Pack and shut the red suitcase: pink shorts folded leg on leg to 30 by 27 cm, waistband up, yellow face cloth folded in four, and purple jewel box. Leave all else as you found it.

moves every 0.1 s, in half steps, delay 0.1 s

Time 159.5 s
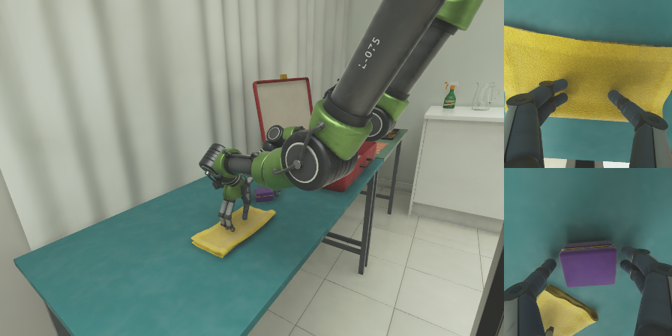C519 R508611489500600500598500519096t500443646i512556647m488556647e590535439 L485609433500600500559501581059t500539646i512463647m488463646e530533355

L501500498
L503502499
L503504499
L501506498
L501506498
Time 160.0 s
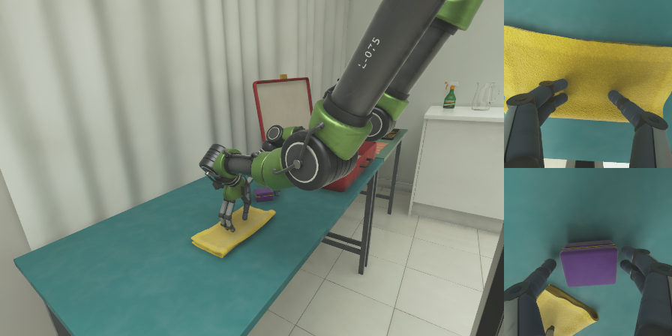C519 R508611489500600500598500519096t500443646i512556647m488556647e590535439 L485610434500600500559501581059t500539646i512463647m488463646e530533356

L501506498
L501506498
L501506498
L501504498
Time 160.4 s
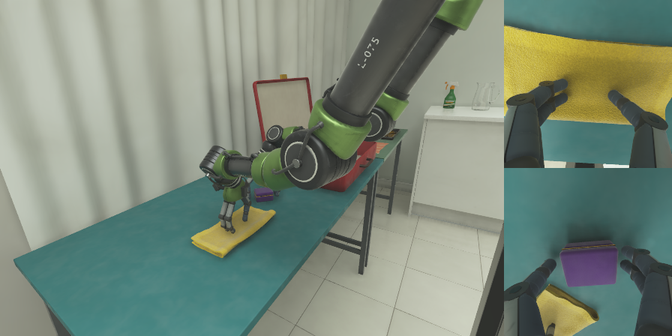C519 R508611489500600500598500519096t500443646i512556647m488556647e590534439 L485611434500600500559501581059t500539646i512463647m488463646e530533356

L501504498
hold
hold
L502502497
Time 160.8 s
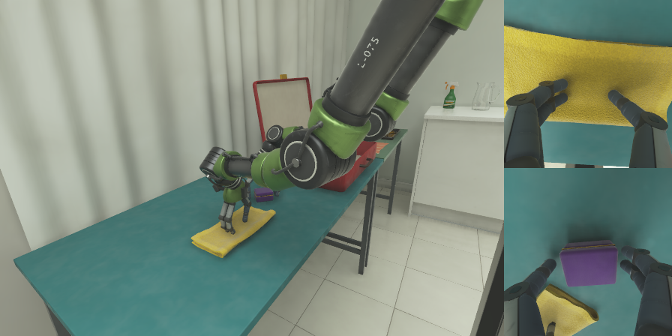C519 R508611489500600500598500519096t500443646i512556647m488556647e590534439 L485612434499600500559501581059t500539646i512463646m488462646e530533356

L502504497
hold
hold
hold
L501504498
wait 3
L502504497m500500501
hold
Li500499501
hold
hold
Lt500495500i500505500m500505500
hold
L501506498t500495500i500505500m500505500
